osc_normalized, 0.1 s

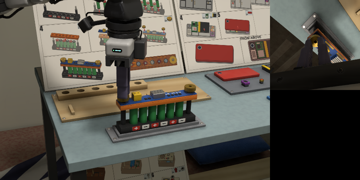R 668 -64 106, 0 0 -100, 68 74 0, 12. Base. Camera 297 -695 438, 49 77 -41, 85 -53 1

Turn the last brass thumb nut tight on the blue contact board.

[0.000, -0.003, 0.000, 0.001, -0.002, -0.031, 0.78, 0.000, 0.000, 0.000]
